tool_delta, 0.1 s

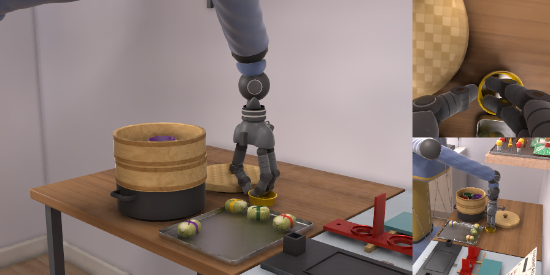R 116 439 1358, 0 100 0, 76 0 -66, 7, tips 0 -15 176, 15 15 178, -15 13 178. Base. Camera 471, 0 22 98, 100 1 0

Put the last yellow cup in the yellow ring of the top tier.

R500500468500500500493t500507497i500495498m500494498 B500500500
